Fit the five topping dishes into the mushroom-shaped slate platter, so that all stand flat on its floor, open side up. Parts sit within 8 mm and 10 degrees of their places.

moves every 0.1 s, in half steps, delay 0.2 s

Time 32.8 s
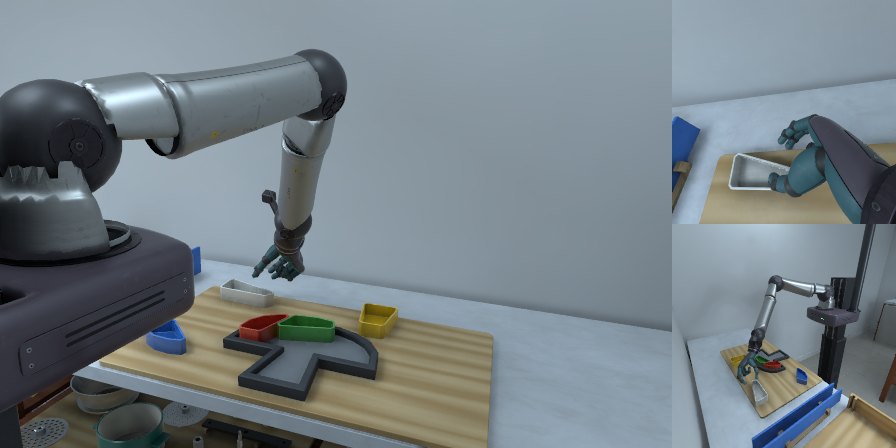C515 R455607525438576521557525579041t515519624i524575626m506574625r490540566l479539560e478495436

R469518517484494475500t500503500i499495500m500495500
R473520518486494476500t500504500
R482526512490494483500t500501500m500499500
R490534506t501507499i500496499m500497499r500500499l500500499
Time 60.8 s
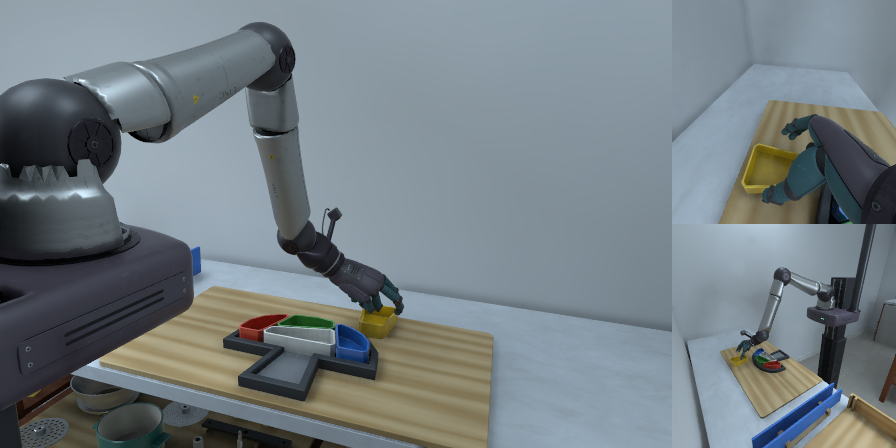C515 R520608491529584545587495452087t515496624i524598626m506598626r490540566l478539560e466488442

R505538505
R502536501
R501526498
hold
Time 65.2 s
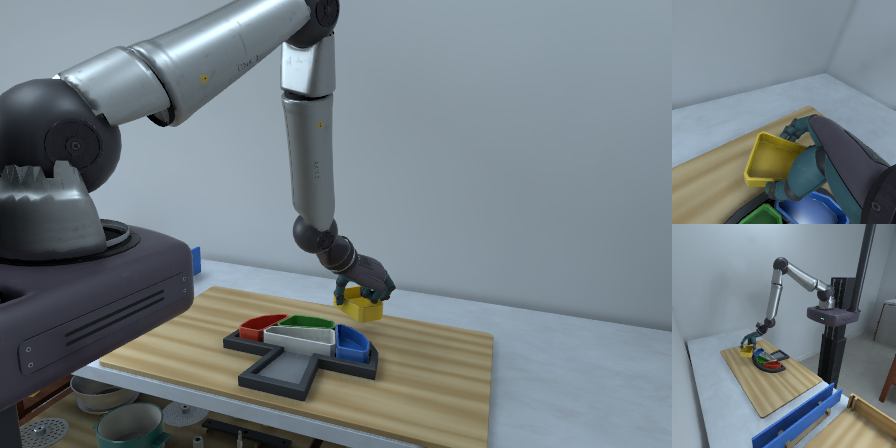C515 R510601480491590543595495529067t515505624i524586625m506587625r490543556l478542551e482473422

R477498469500448500500
R477498469500448500500
R479498472502448501500
R479498472502448501500
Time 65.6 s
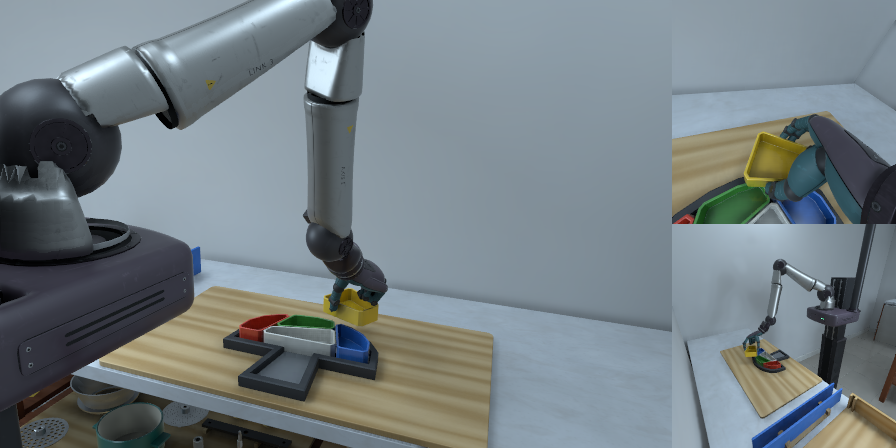C515 R505601475479590538583496555067t515505624i524586625m506587625r490543556l478542551e492474409

R479498472502448501500
R477498471500448500500
R474498473500446500500
R481496476500456500500
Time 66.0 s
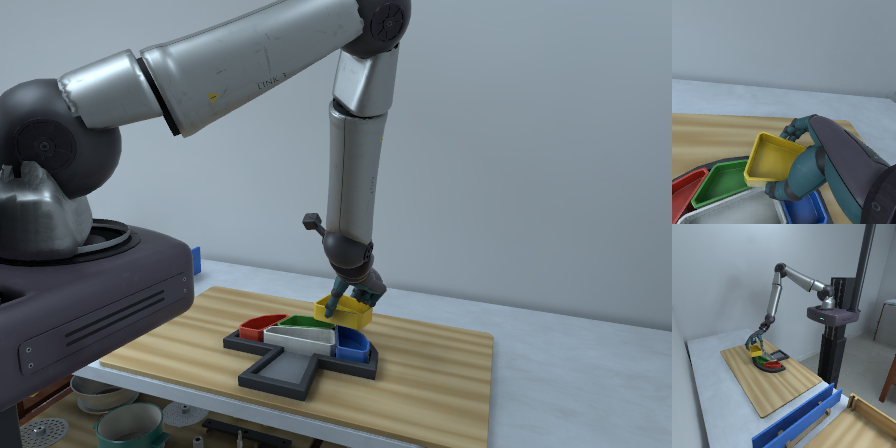C515 R501601470468590530562496579067t515505624i524586625m506587625r490543556l478542551e504480389

R494494484501472498500
hold
hold
hold
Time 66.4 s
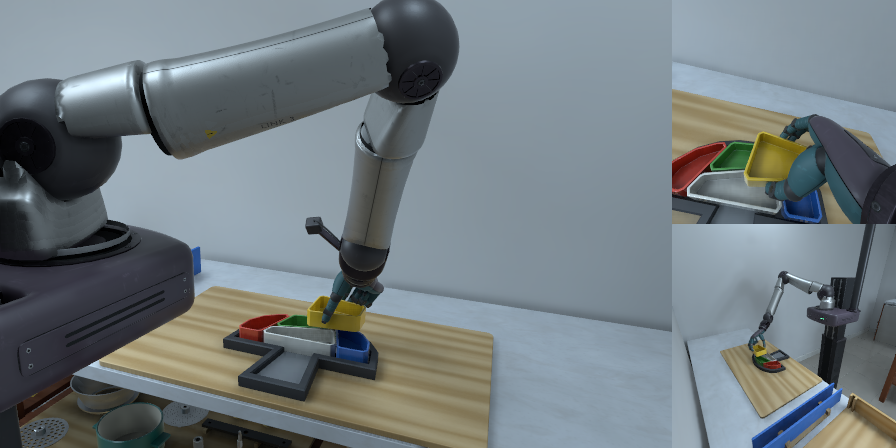C515 R499601467463590523546496589067t514505624i524586625m506587625r490543556l478542551e510490372

hold
R499498498
hold
R491500494500492500500
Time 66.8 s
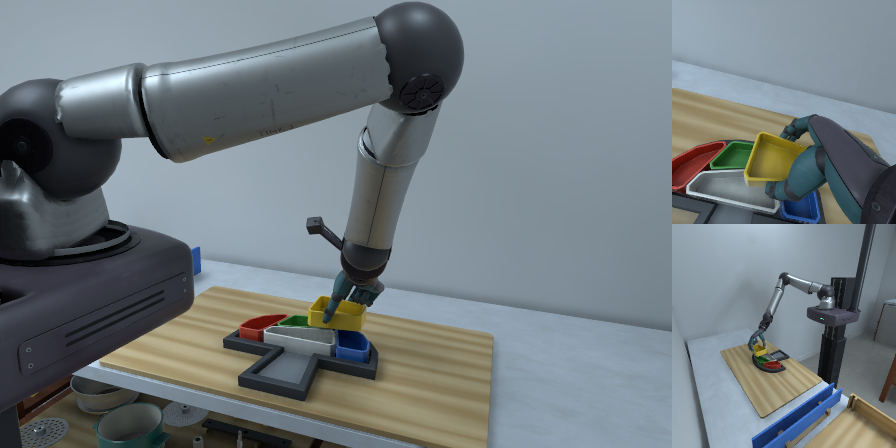C515 R499601467463590523545496589067t515505624i524586625m506587625r490543556l478542551e511492369

R487500488500480500500e513620394
R482500481500466500500e508672366
R483496477502456501500
R480492474502450501500
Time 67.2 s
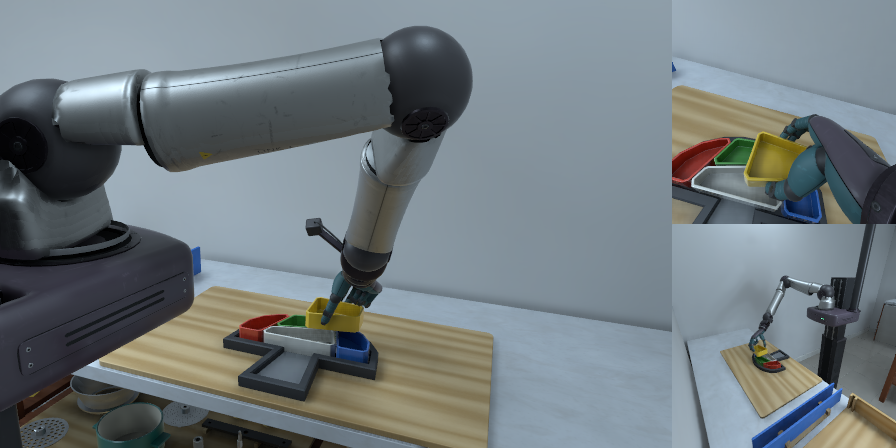C515 R497601466461590520540496592067t515505624i524586625m506587625r490543556l478542551e512498364

R476492475502448501500
R474494474502448501500
R472496474502448501500
R472496472502448501500
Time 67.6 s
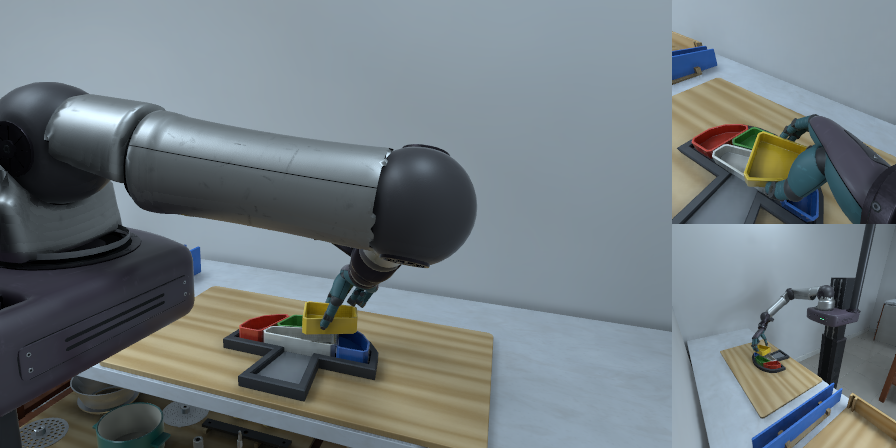C515 R494601462457590510515496599067t515505624i524586625m506587625r490543556l478542551e511523347

R472498474500448500500e494540513
R472498474500448500500
R472498474500448500500
R472498474500448500500t502513500i499493500
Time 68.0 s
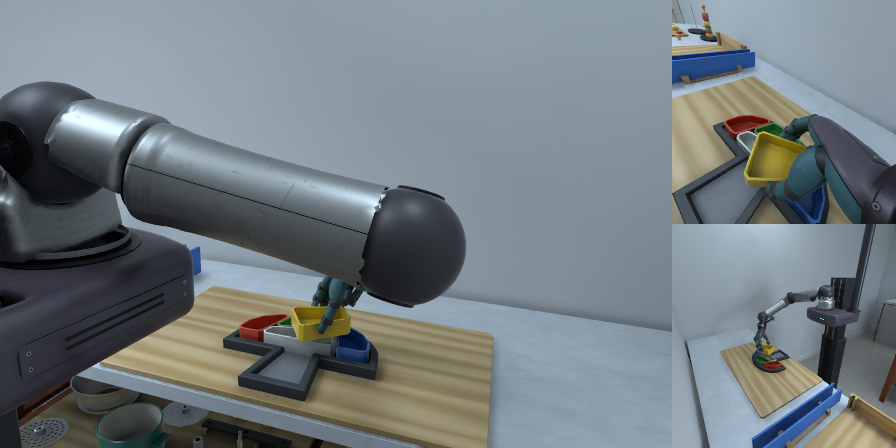C515 R490601458456590498487495599067t514505624i524586625m506587625r490543556l478542551e510532347

R472498474500448500500
R472496474499448502500
R472498474500448500500e504506538
R472498474500448500500e504504538
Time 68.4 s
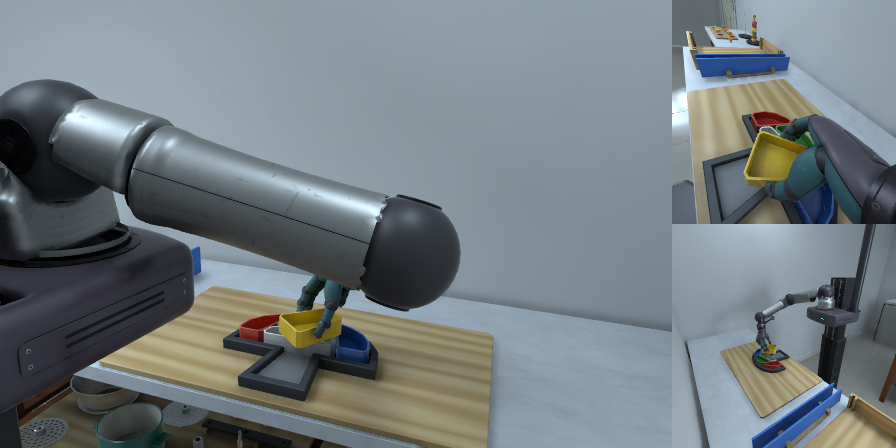C515 R486601453459590486460495591067t515505624i523586625m506587625r490543556l478542551e510534351

R470498473500448500500e504504540
R472498474500448500500
R470496473500448500500
R472498474500450500500t500514500m501494499
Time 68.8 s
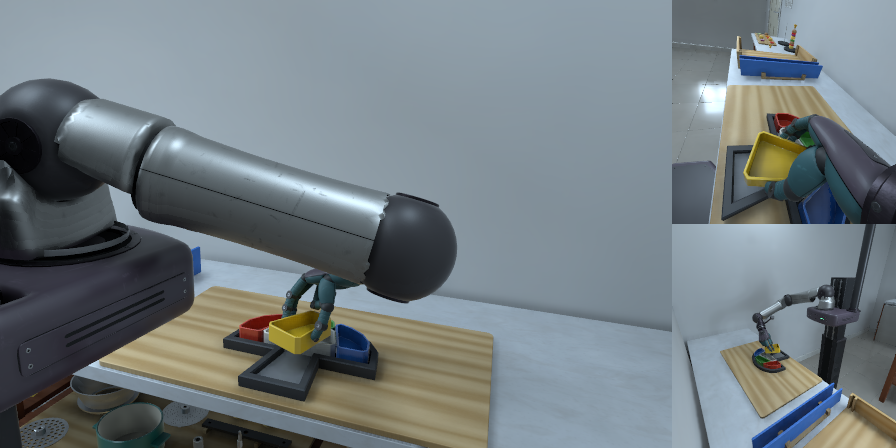C515 R482601449464590475436495576067t516505624i523586625m506586625r490543556l478542551e511535357

R475502477498456499500
R480506480498464499500
R485512486498476499500
R490514489500484500500
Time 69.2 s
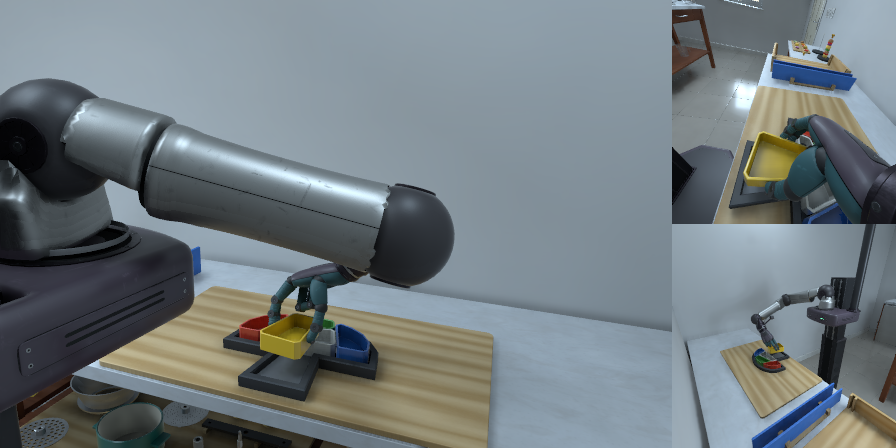C515 R478601445472590467418495557067t515505624i523586625m507586625r490543556l478542551e511534363

R493512494e498510508
R497508497e497512503
hold
hold
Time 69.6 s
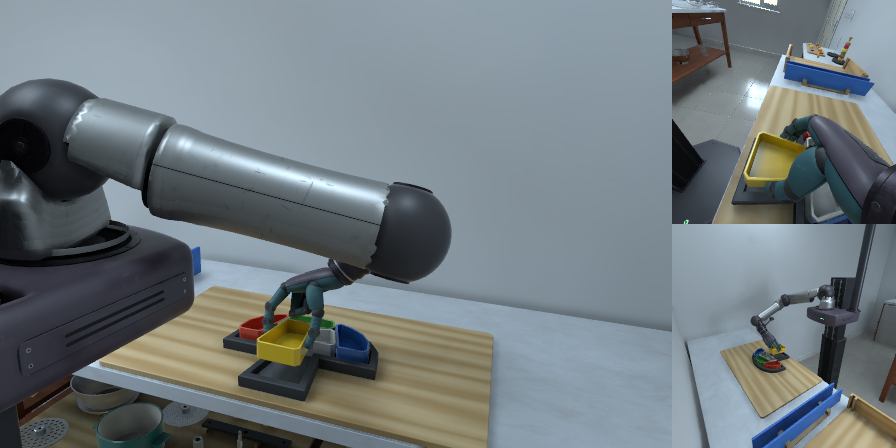C515 R477603443475590464413495549067t515505624i523586625m507587625r490543556l478542551e511534367

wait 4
R496498499
hold
hold
hold
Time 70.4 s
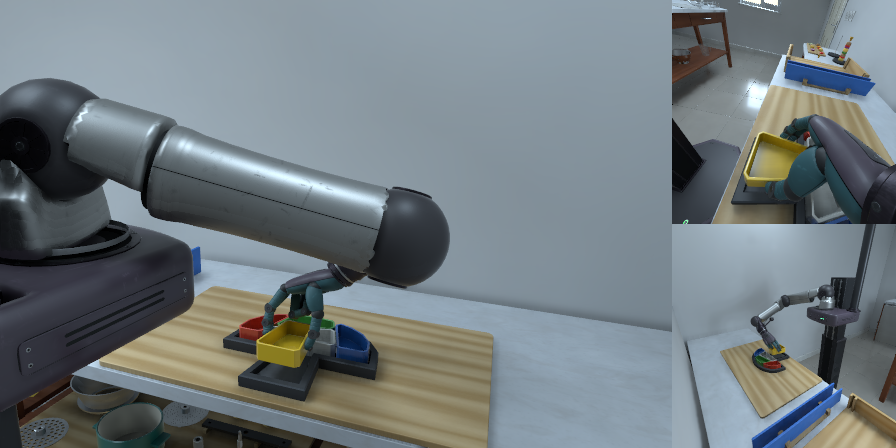C515 R477604443475590464413495549067t515505624i523586625m507587625r490543556l478542551e511535367

R496502501500498500500
R493504502500496500500
R493510502
R496516501
R498520501
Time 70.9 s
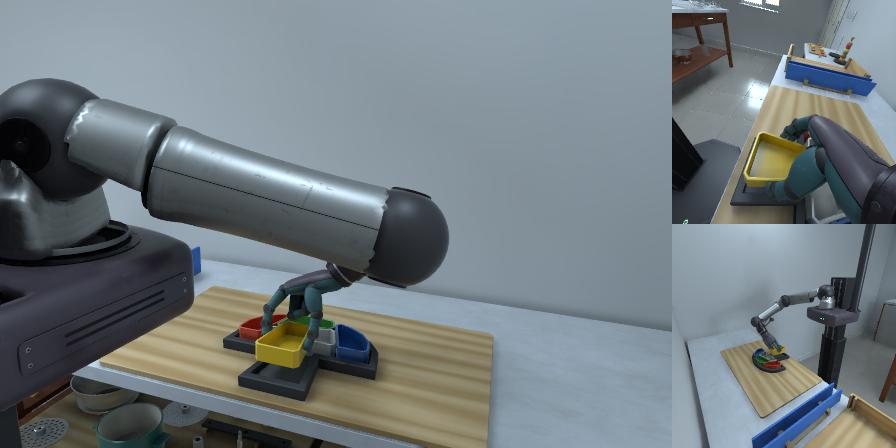C515 R476604443475590464412495548067t515505624i523586625m507587625r490543556l478542551e511536367

R499522504
R499522504
R499522502
R498522499501500498500
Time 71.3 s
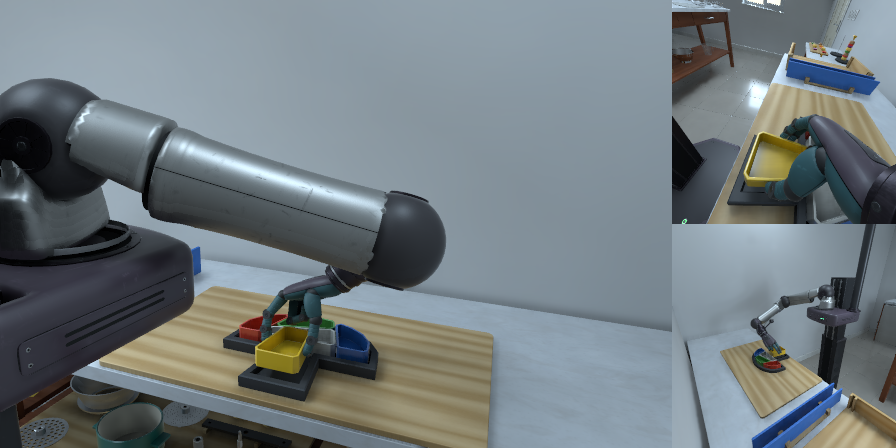C515 R476608444475590463412495547067t515505624i523586625m507587625r490543556l478542551e511537369

R498522499
R498520499
R499516498
R499510498
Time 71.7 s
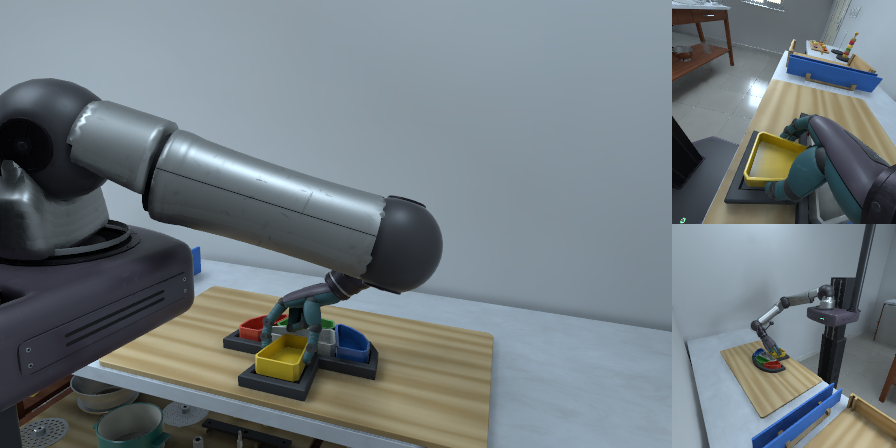C515 R476611444476590463412496547067t515505624i523586625m507587625r490543556l478542551e510538370

hold
hold
hold
hold
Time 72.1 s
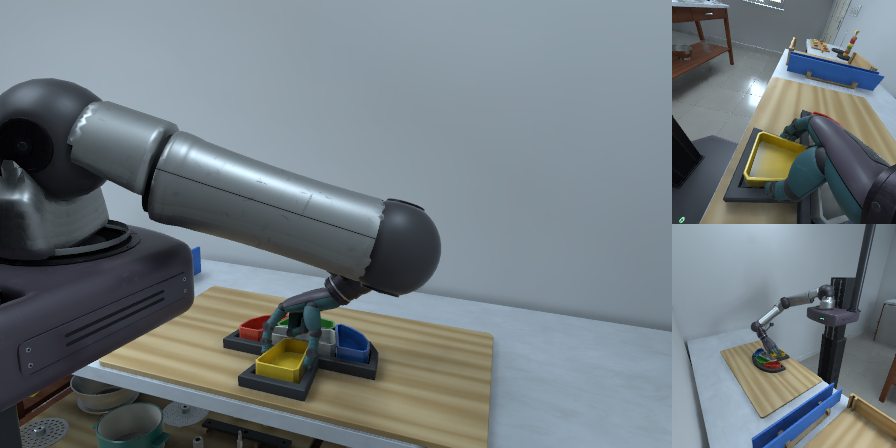C515 R476613444476590464412496547067t515505624i523586625m507587625r490543556l478542551e510539370

R498500499t500507500i500497500m500497500
Rt500501500i499500500m500500501
Rt500498500i500502500m500502500
Rt500496500i500504500m500504500
Rt500492500i500509500m500509499r500499502l500499501
Rt500494500i500508500r500496504l500500503
R499498498t500497500r500499505l500499504
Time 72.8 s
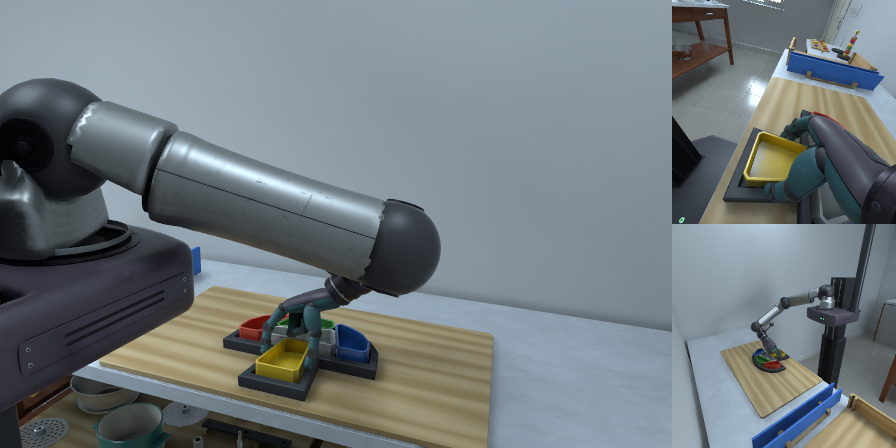C515 R476614444476590464412496547074t515501624i523589625m507590625r490543556l478542551e510539370

Rt500501500m499501500r500499503
Rr500501505l501498505
Ri501500500
hold
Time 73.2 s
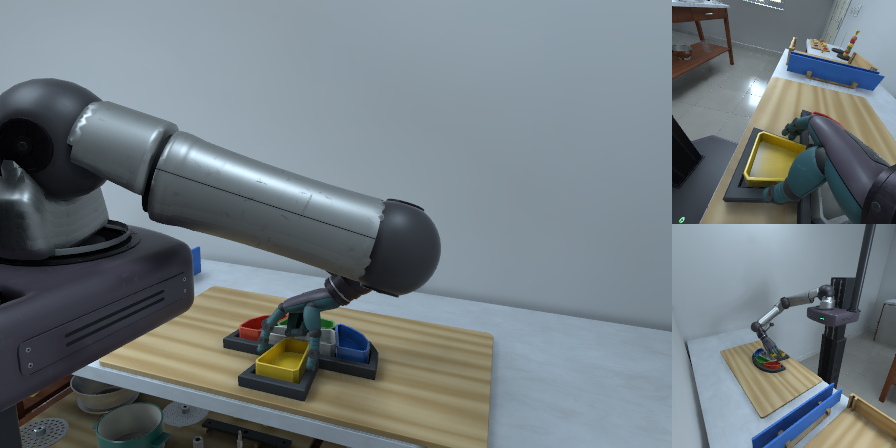C515 R476613444476590464412496547084t515497624i523596625m507596625r490541561l478541555e510539370

Rr500500502l500500502
hold
Rr500499501
Rr500499501
R498488499t500490499i500510499m500510501e501502498
R498466499498500501500e503492497
R495440495491500504500m500509500e506478500
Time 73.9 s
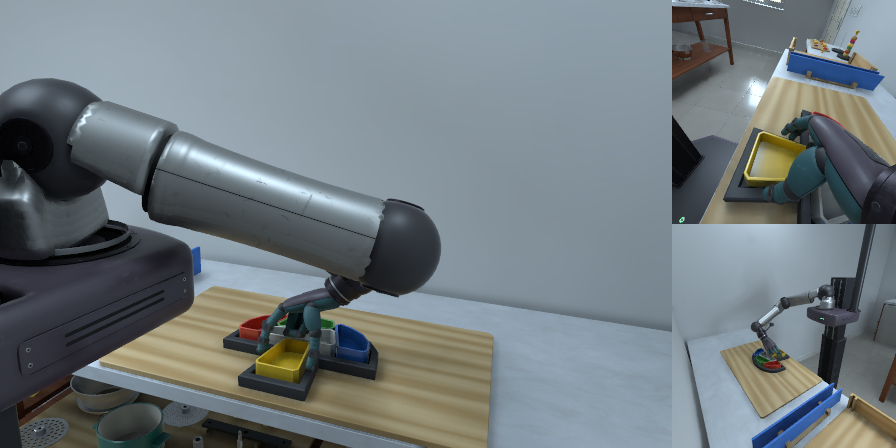C515 R476613444476590464412496547083t515498624i524596625m506596625r490541566l478539560e510539370

R492418490480500511500e509464513
R483408477471498515500e509462513
R473406462466498520500e509464506
R467412452466498518500e508466494
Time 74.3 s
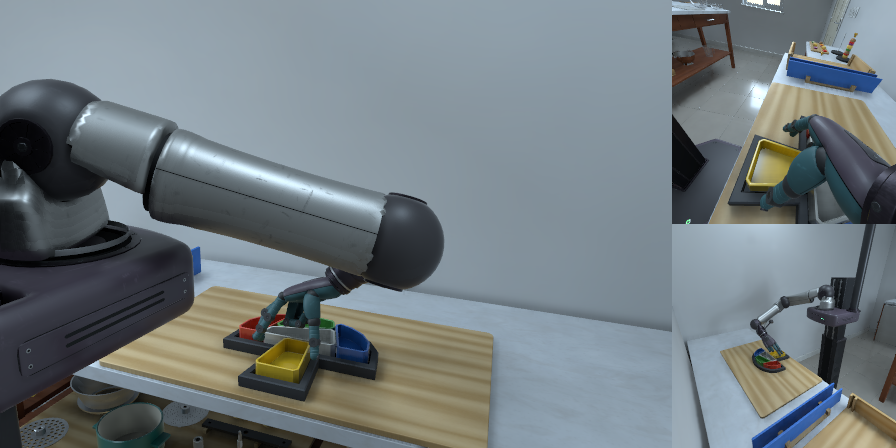C515 R476606443474588460412496547096t515488623i524605625m506606626r490540566l478539560e511537370

R467428452471498515500e506474487
R475450462481498509500
R483474477488500505500
hold
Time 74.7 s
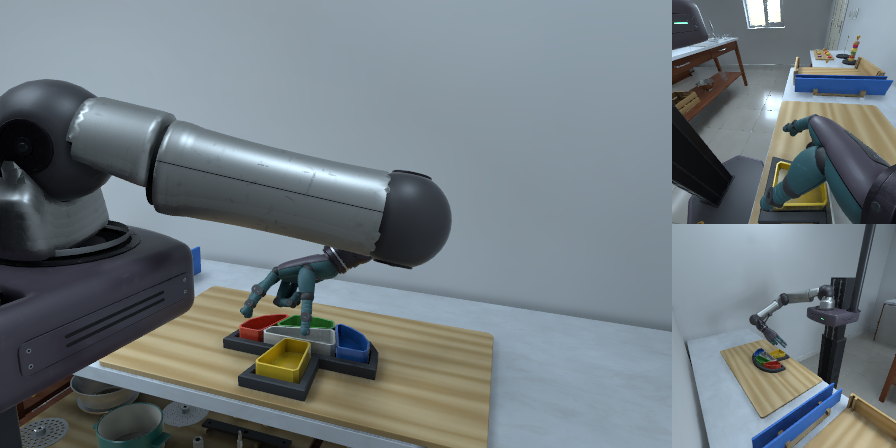C515 R471592437467577446412496547096t515488623i524605625m506607625r490540566l478539560e512531370

hold
R499498498
R499498498
hold
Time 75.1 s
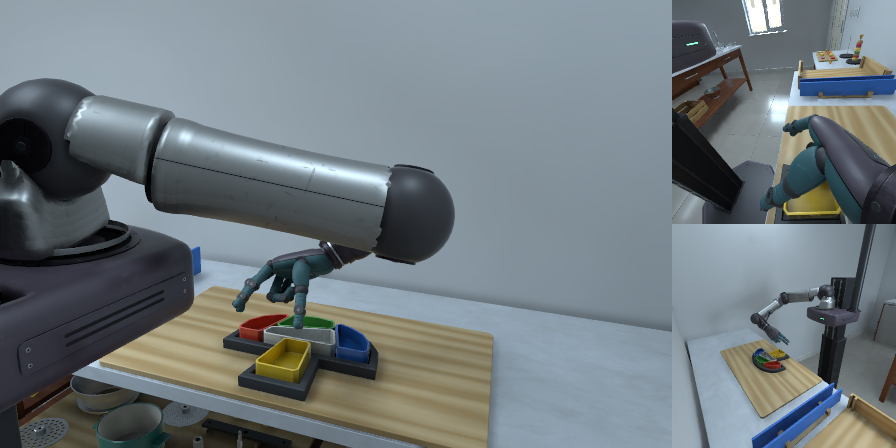C515 R469589434465573442412496548096t515488623i524605625m506607625r490540566l478539560e512530369

hold
hold
hold
hold
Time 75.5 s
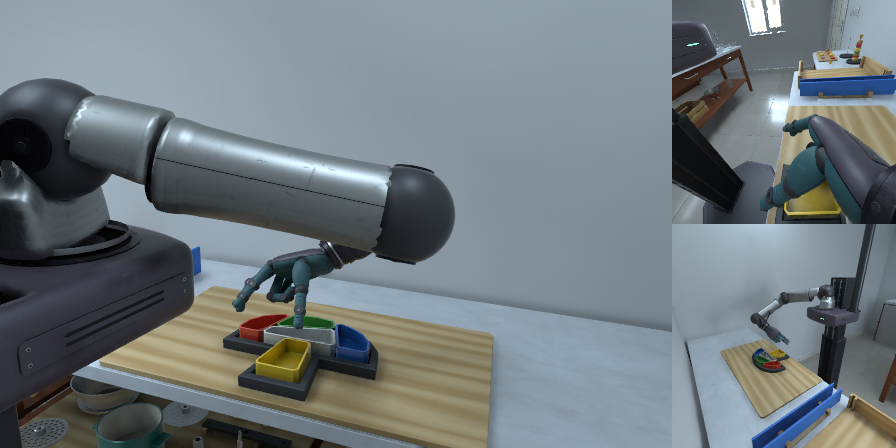C515 R469589434465573442412496548096t515488623i524605625m506607625r490540566l478539560e512530368

hold
hold
hold
hold
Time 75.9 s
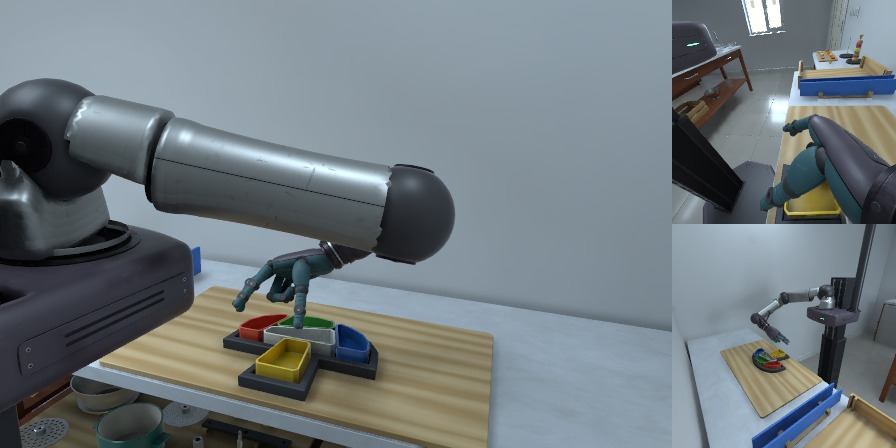C515 R469589434465573442412496548096t515488623i524605625m506607625r490540566l478539560e512530368

done
